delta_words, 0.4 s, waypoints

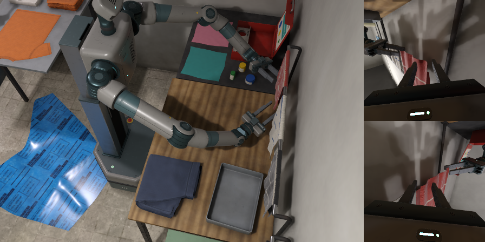R 440 1414 990, 79 -16 59, -61 -14 78, 50. L 483 1421 1188, 46 -16 -87, 88 14 45, 50. Base. Camera 2436, -2 84 54, 100 2 0

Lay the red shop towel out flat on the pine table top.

R right 0 close 7 L near 1 close 6 B500500500
